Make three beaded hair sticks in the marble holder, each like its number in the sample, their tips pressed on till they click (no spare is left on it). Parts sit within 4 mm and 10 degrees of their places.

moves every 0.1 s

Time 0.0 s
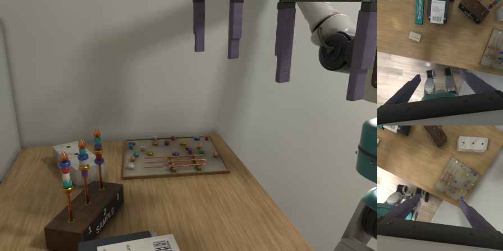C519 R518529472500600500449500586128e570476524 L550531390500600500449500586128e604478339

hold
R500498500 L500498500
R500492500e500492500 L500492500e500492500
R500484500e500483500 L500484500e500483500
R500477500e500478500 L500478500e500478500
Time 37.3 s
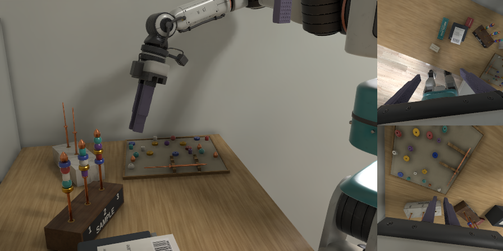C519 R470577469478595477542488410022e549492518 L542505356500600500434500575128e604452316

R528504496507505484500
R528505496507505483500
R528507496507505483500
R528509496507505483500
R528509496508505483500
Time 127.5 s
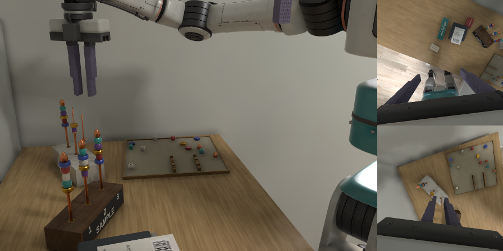C519 R440553468499600501595501470025e507510489 L542505356500600500434500575128e604452316

R517519500499518499500
R516521500499518500500
R516521500499518500500
R516521499499518500500
R515522499499518500500
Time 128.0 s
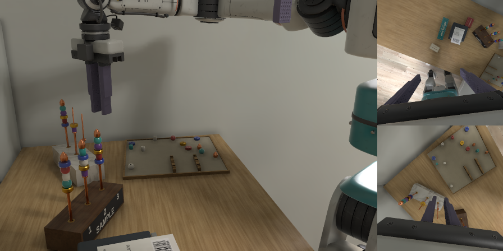C519 R449565467499600501580501440025e516501500 L542505356500600500434500575128e604452316

R515521499499517500500e510475508
R516521499500517499500e507477504
R516521500500518499500e508481504
R516521500499518500500e507487504
R516520500499518500500e506488503
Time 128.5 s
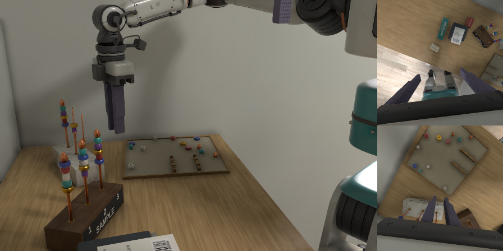C519 R458577467500600500556500417025e520490503 L542505356500600500434500575128e604452316

R516521500500518500500
R515522500500517500500
R513522499500517500500
R510523500500518500500
R507524500500517500500
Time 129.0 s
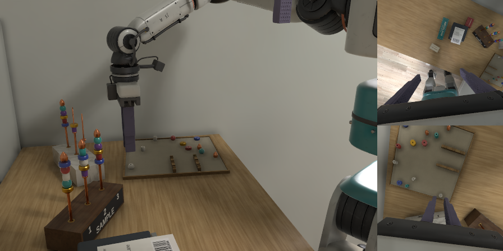C519 R464589467500600500525500403025e521488503 L542505356500600500434500575128e604451316

R504521500500514500500
R502516500500511500500
R500508500
R500502500500502500500
R500500500
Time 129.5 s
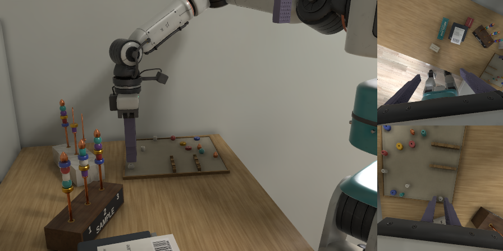C519 R465594467500600500511500401025e520490502 L542505356500600500434500575128e604451316

hold
R500501500
R500508499
R500515499
R500516500
R500512500
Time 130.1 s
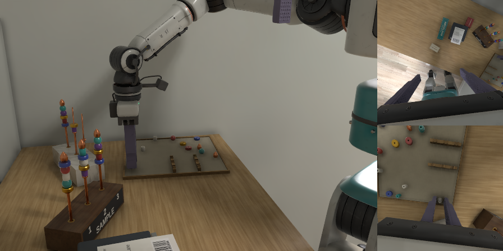C519 R465599467500600500511500401025e519493502 L541505356500600500434500575128e604451316

R500506500
hold
hold
R500500500500500500486
hold
hold
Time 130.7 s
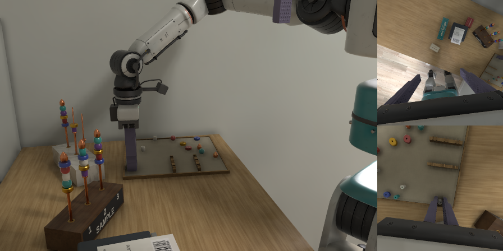C519 R465601467500600500512500401015e519494502 L542505356500600500434500575128e604451316

hold
hold
hold
R500492500500500500495
R500482500500501500500
R497471500500505500500
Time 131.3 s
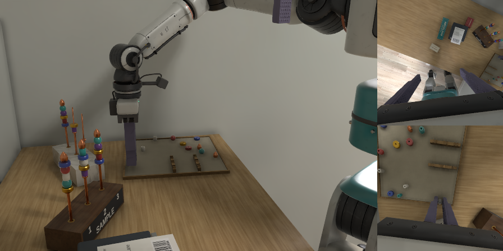C519 R465596467500600500510500401015e519492502 L542505356500600500434500575128e604451316

R493464500500508500500
R485458500500511500500
R478456500500513500500
R474456499500513499500
R473457499500512500500
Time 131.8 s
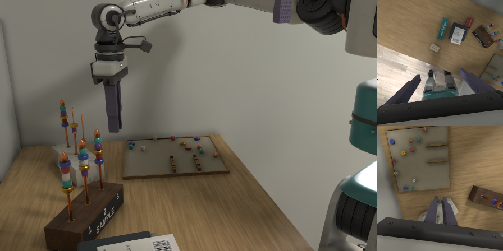C519 R455573466500600500488500401015e520490502 L542505356500600500434500575128e604451316

R476455499500512500500
R479454500501513500500
R479459502501514500500
R476469502501515500500
R472487499501513500500
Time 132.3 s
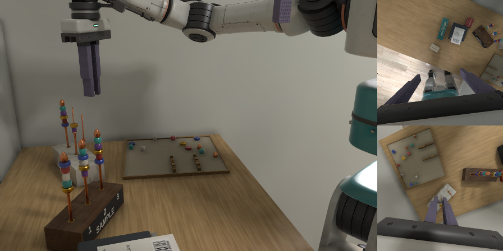C519 R442552467500600498463499407015e510511492 L541505356500600500434500575128e604451316

R469502497502510500500
R474508498502507501500
R481506499501505501500
R490503501
R496501500
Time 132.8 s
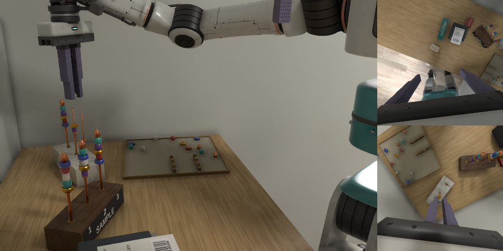C519 R432554466501600499454500411015e501513478 L542505356500600500434500575128e604451316

hold
hold
hold
R499502501
R498504502
R497505503
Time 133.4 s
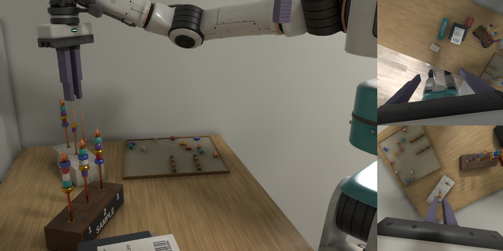C519 R432555467500600500454500411015e501513478 L542505356500600500434500575128e604451316

R497504502
R498504502
R498505502
R498505502
R498505502
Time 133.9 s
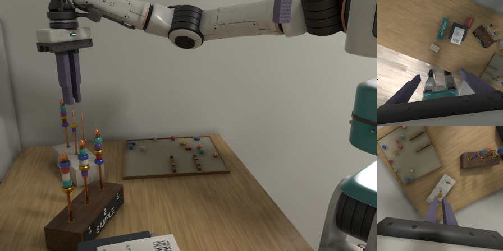C519 R431558468500600500454500411015e501514478 L542505356500600500434500575128e604451316

R499505501
R499505501
R499505501
R500506500
R500505499
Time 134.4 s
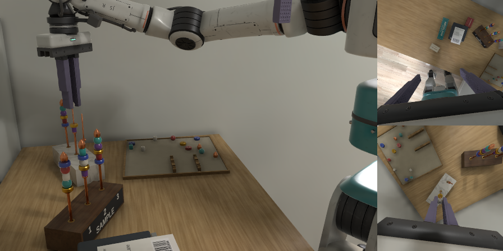C519 R430560469500600500454500411015e502514478 L542505356500600500434500575128e604451316

R500500500
hold
hold
hold
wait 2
R501492499
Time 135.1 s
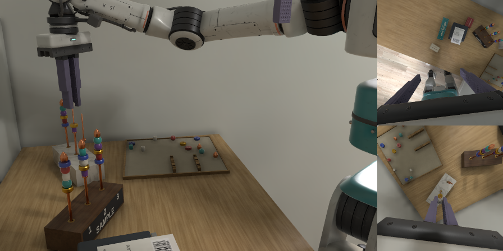C519 R430560469500600500454500411015e502514478 L542505356500600500434500575128e604451316

R502485497
R505484496
R506488495
R504494497
R501498498500500500500
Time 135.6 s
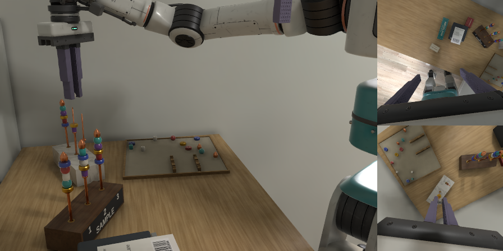C519 R432554467500600500454500411015e502513478 L542505356500600500434500575128e604451316

hold
hold
hold
R499502501
R498504502
R498505502
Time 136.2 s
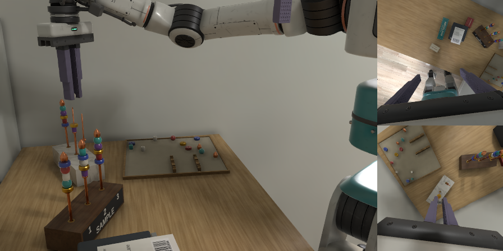C519 R432555467500600500454500411015e501513478 L542505356500600500434500575128e604451316

R498505502
R498505502
R498505503
R498505503
R498505502
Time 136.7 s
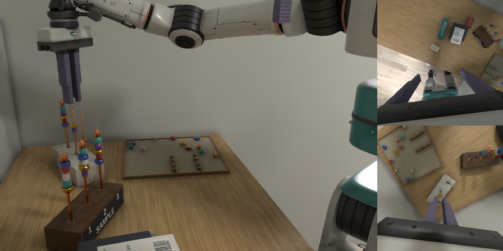C519 R431557468500600500454500411015e501513478 L542505356500600500434500575128e604451316

R499505501
R499506501
R499505500
R500505500
R500506500
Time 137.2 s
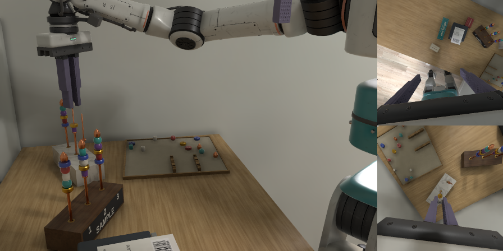C519 R430560468500600500454500411015e502514478 L542505356500600500434500575128e604451316

R500505500
R500503500
hold
hold
R500506499
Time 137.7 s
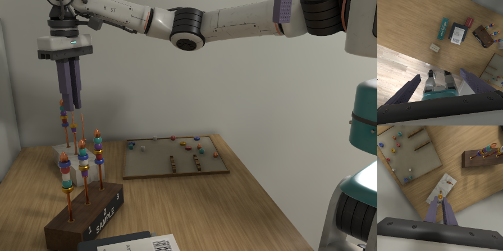C519 R430562468500600500454500411015e502515479 L542505356500600500434500575128e604451316

R500513498
R500517498
R500517497
R500514498
R499509499500500500513
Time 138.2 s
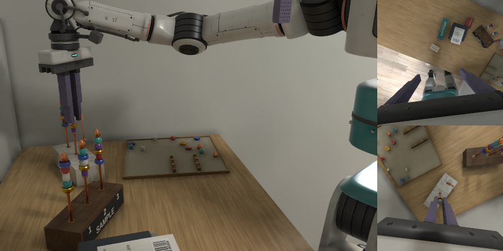C519 R430570467500600500454500411015e503518479 L542505356500600500434500575128e604451316

hold
hold
hold
R500498500
R500491500
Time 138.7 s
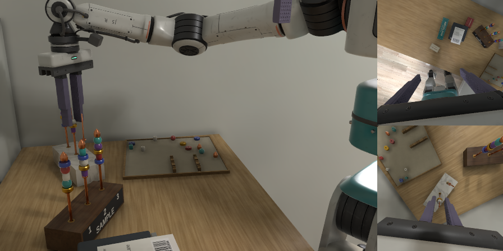C519 R430570467500600500454500411028e503518479 L542505356500600500434500575128e604451316

R500482500
R501471500
R502464501500499500500
R507468505500495500500
R514478510500491499500
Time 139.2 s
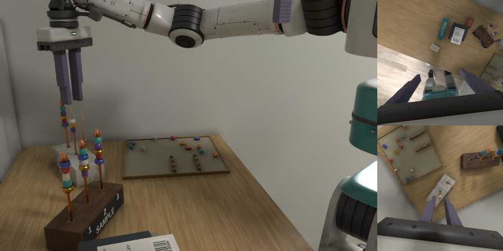C519 R432556468500600500457500410028e502513479 L542505356500600500434500575128e604451316

R521487515501486499500
R525493517501483499500e520489535
R528496518501482498500
R528498519500481498500
R527501519500481498500
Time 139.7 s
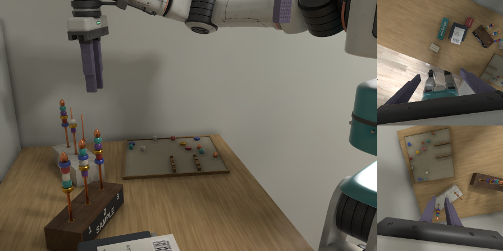C519 R445551477501600503487503401028e513505497 L542505356500600500434500575128e604452316

R527503517500481498500
R527506516500481498500
R526509517500481498500
R525513518500481498500
R525515517500482498500
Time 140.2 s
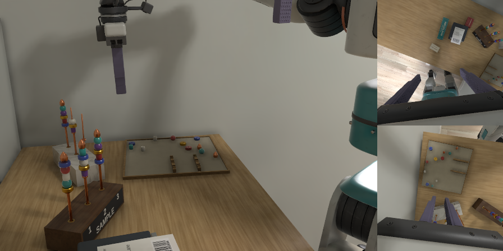C519 R459556486503600505523504403028e528483507 L542505356500600500434500575128e604452316

R525516517500482498500
R525515517500481499500
R525515517501481499500
R525515517501482498500
R524515517501482498500
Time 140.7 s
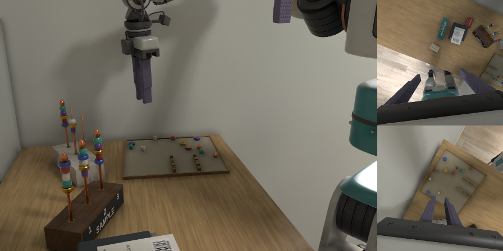C519 R473564496503600508555505417028e540475511 L542505356500600500434500575128e604452316

R524515517501481499500
R525515517500481499500
R525515517500482498500
R524515517501482498500
R524515517501481499500
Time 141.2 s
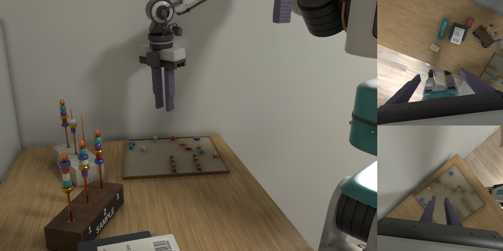C519 R486573505502599510581504441028e550472513 L542505356500600500434500575128e604452316

R525514517501481499500
R525514517501482499500
R525515517501482498500
R524515517501481498500e517501504
R523515517501481498500
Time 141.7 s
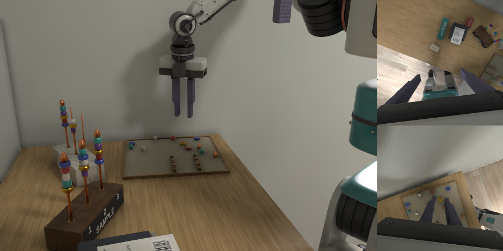C519 R500581514501599512596503474028e560470515 L542505356500600500434500575128e604452316

R522516516501481499500
R519519513501482499500
R514522509501482499500
R508521505501485499500
R503517502501489499500
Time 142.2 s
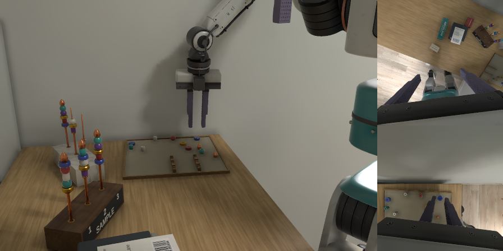C519 R508591520498599513600501507028e563472516 L542505356500600500434500575128e604451316

R500509501
hold
R500500500500500500500
hold
R500501500
R500505500
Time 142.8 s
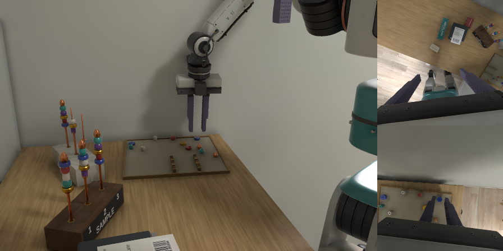C519 R508594520498599514599501512028e561473516 L542505356500600500434500575128e604451316

R500510500
R499513500
R499512501e494509502
R500510500
R500506500
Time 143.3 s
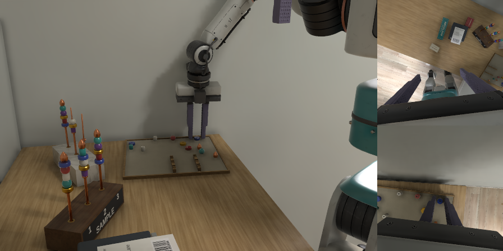C519 R508600520498599514599501512028e558476517 L542505356500600500434500575128e604452316

R500503500
hold
hold
R500500500500500500486
hold
hold
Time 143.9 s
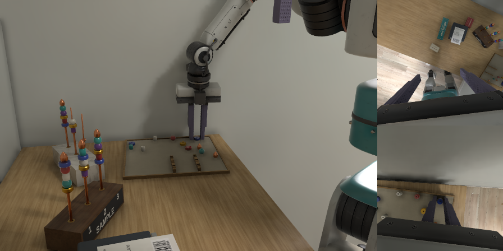C519 R508601520498599514599500512019e558476517 L542505356500600500434500575128e604452316

hold
hold
hold
R500492500500499500495
R500482499
R496472497500496500500
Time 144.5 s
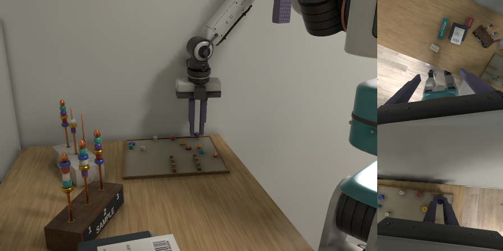C519 R508595520498599514599501513019e560474516 L542505356500600500434500575128e604452316

R488467493500492500500
R477468485500490499500e501495498
R467471479500489499500e492501500
R462473475500489500500
R461475475500489500500
